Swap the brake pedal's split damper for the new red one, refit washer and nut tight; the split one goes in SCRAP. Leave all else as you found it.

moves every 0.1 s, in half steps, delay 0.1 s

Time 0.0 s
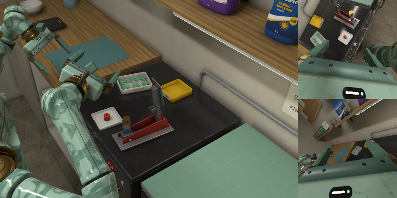C539 R467626446529508595588537470110e480665342 L415667507563577487445532423110e343672555

hold
R498494499 L498494499e496494500
R496484498e501494507 L498484499e488478498
R495470497e499486511 L496470498e482460495
R495458497501500498500e495474509 L496458498501500498500e483452493
R496448498e494464511 L496448498e489448494
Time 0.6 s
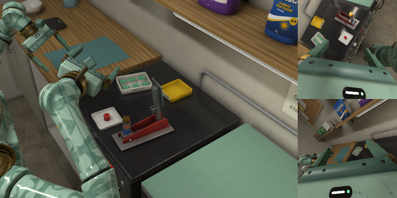C539 R466621445529507595588537470110e480663344 L415663507563577487445532423110e341667554

R498452499e495464509 L498452499e492452494
R500460500e493468505 L500460500e494458494
R500464500e493470501 L500464500e490462493
R498458499e492466502 L498460499e491458495
R498460499e492468502 L498460499e491458495
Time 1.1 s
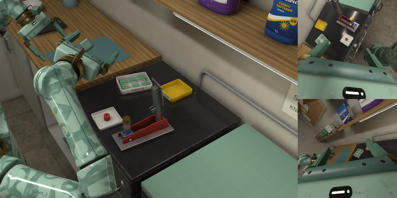C539 R466608445529507595588537470110e478651345 L415649507563577487445533423110e338652552

R500460500e493466501 L500460500e492456494
R502460501e493466501 L500460500e494456494
R500464500e493468501 L500462500e494460494
R500462500e493468501 L500462500e494458494
R500460500e494466503 L500460500e493456496
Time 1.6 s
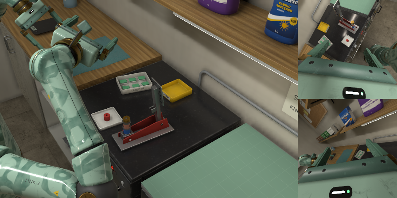C539 R466599445529507595588537470110e476644346 L415640507563577487445533423110e337643551

R502464501e494470503 L500464500499500502500e495460497
R502474501e493476501 L500474500e491464495
R503484499e494486499 L502486501e488476496
R501494498e497496501
R500500500499500502500
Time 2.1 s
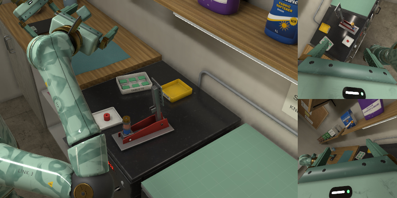C539 R467592446530507595588537470110e474637346 L415633507563577487445532423110e334633550

hold
hold
hold
B500501498
B499505490
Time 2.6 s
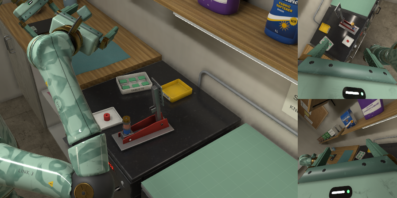C539 R467592446530508595588537470110e475637346 L415633507563577487445532423110e335633550

B499510479
B499514469
B499519459
B498523450
B498527442
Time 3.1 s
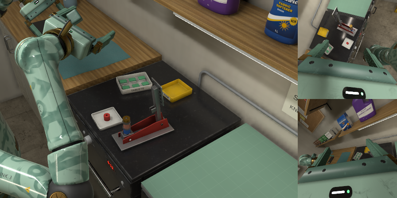C539 R466592440540508591584538460110e464637341 L422633507561577480436532430110e344633557

B498531436
B498534429
B498535424
B498536422
B499538421
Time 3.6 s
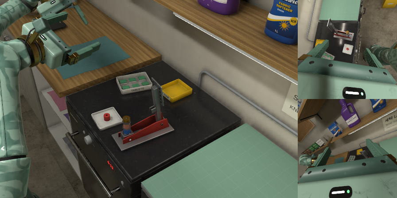C539 R460592427562508578571537440110e435637332 L435633503553577465420532449110e372633571

B499537421
B498536424
B498534428
B498532433
B498529439
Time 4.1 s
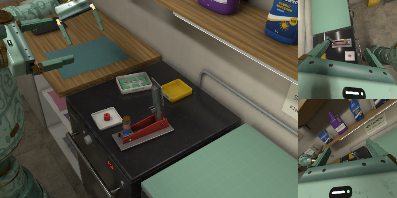C539 R451592415582508557550537422110e399637331 L448633495541577451409532474110e408633579

B498525447
B499521456
B499516466
B499511475
B499506486
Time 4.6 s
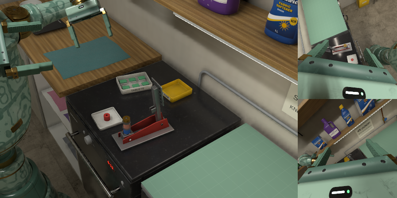C539 R444592409591508542536537415110e376637337 L455633489532577445406532490110e432633578

hold
hold
hold
hold
hold
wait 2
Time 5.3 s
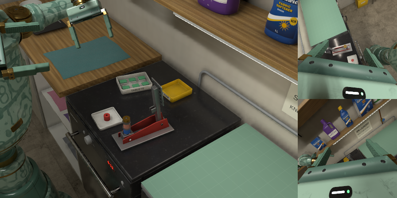C539 R443592409591508540535537414110e373637337 L456633488531577444406532491110e435633577

hold
L496502498499502502500
L489506494500506504500
L481510490499512506500
L473514483498516508500
L464516478498522512500
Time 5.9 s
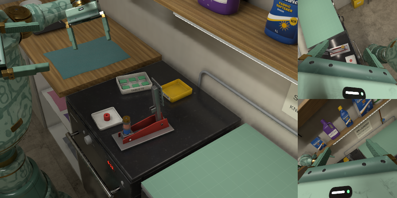C539 R443592409591508540535537414110e373637337 L453635486525578442404529497110e435634577

L456516476496526516500e504510497
L448518474495530518500e503506495
L437516473493534521500e506512494
L428514473489536526500e505518491
L424508473484536530500e504524493
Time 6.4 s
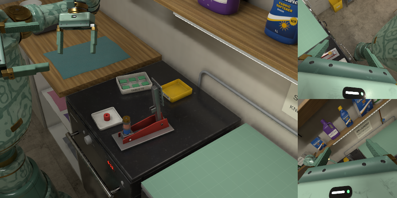C539 R443592409591508540535537414110e373637337 L439639479495576436404513523110e436637575

L417498474481538535500e506524489
L415488477478540538500e506528489
L416476478472538540500e504530493
L420460480468534544500e504530488
L433444480461530547500e503534490
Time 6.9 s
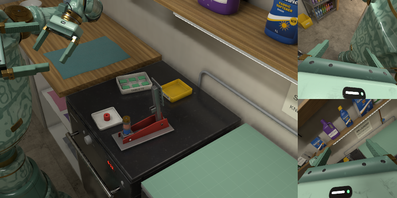C539 R443592409591508540535537414110e373637337 L417637473449553432417491555110e438643573

L455428478456520549500e501534489
L481414472450510551500e502532488
L517404464448496551500e503528486
L559404452446478550500e504526484
L598412444450460546500e506522485
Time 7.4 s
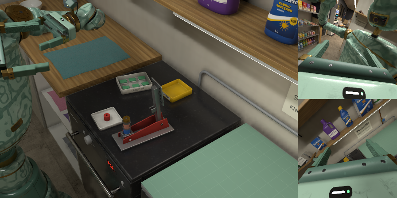C539 R443592409591508540535537414110e373637337 L412615465432493427429485569110e439651569

L631430441461446543500e507516483
L655456442475436539500e508514481
L666488448489430533500e508508486
L672518454502428530500e508506484
L671550460514430528500
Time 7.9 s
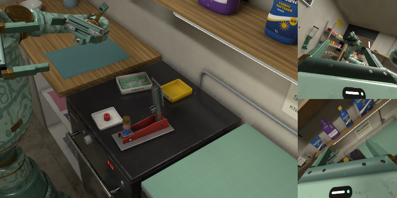C539 R443592409591508540535537414110e373637337 L451602450486456411409471528110e442654564

L664582470529434527500e510506481
L651610481542438527500e509502482
L626632490552446526500e509502482
L604648501562454524500e510502481
L579656513569466523500e510502481
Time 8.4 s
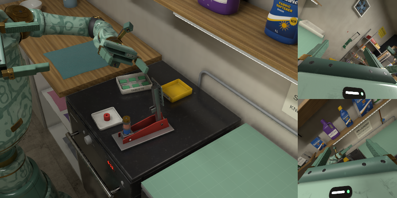C539 R443592409591508540535537414110e373637337 L491629443544492411420452465110e444655559

L553660524572476523500e510500481
L527654535573486521500e509498482
L505644541575496522500e509496482
L489632546572506523500e510496481
L477618551567514522500e509496482
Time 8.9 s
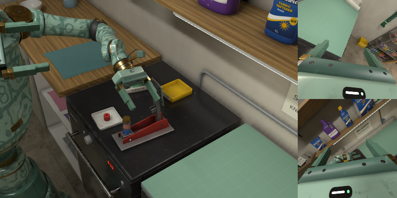C539 R443592409591508540535537414110e373637337 L500671451551555434435475428110e447656554

L468604556564518521500e509498482
L463584557559522520500e509496482
L459570555554526522500e508496481
L459554551548528521500e507496483
L463544548542530520500e506498485
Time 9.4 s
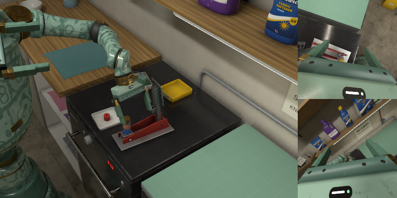C539 R443592409591508540535537414110e373637337 L491696465526591467422500437110e449656550

L467534546535528519500e507498488
L471526541532526517500e507498488
L477518535526524514500e505496491
L479512527520522513500e503496490
L483508523517518511500e502498492
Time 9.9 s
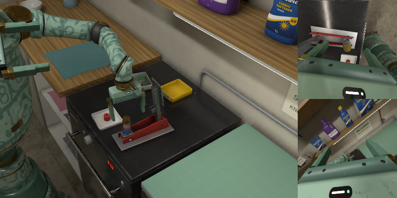C539 R443592409591508540535537414110e373637337 L483704476506599492408502460110e450655547

L488506518514514508500e503500495
L492504511509508505500
L496502507505504503500
L498498504502502501500
hold
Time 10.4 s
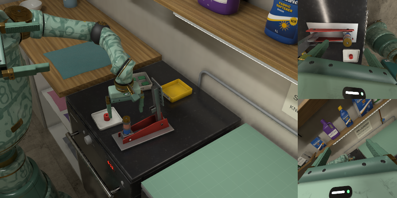C539 R443592409591508540535537414110e373637337 L480706480500600500405500469110e451655545

hold
L500500500
L500504500500500500460
L501518498500504500460
L503532495500508500460
L500534496500506500478
